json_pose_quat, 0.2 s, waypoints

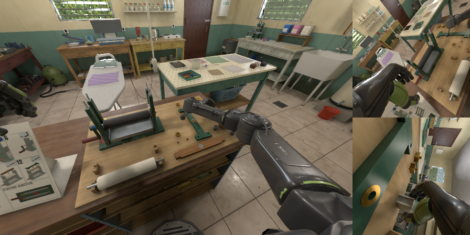R 648 -320 53, -17 -82 -54, 98 -19 -1, 43, tips 15 18 125, 21 76 126, 4 76 125, -13 77 121, -27 79 109. L 353 330 342, 0 0 -100, -97 26 0, 44, tips 15 -18 124, 21 -76 126, 4 -77 125, -13 -77 122, -28 -79 109. Base. Head -8 42. Camera 106 -10 530, 73 -11 -67, -14 -99 0
{"right": {"position": [0.648, -0.320, 0.053], "rotation": [0.302, 0.676, 0.560, -0.372], "gripper": 0.043, "thumb": [0.015, 0.018, 0.125], "index": [0.021, 0.076, 0.126], "middle": [0.004, 0.076, 0.125], "ring": [-0.013, 0.077, 0.121], "little": [-0.027, 0.079, 0.109]}, "left": {"position": [0.353, 0.330, 0.342], "rotation": [0.001, 0.608, -0.794, 0.001], "gripper": 0.044, "thumb": [0.015, -0.018, 0.124], "index": [0.021, -0.076, 0.126], "middle": [0.004, -0.077, 0.125], "ring": [-0.013, -0.077, 0.122], "little": [-0.028, -0.079, 0.109]}, "base": [0.000, 0.000, 0.000], "head": [-0.143, 0.733]}

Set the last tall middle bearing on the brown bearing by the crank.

{"right": {"position": [0.649, -0.320, 0.049], "rotation": [0.302, 0.679, 0.559, -0.367], "little": [-0.027, 0.078, 0.110]}, "left": {"position": [0.353, 0.331, 0.342]}, "head": [-0.142, 0.733]}
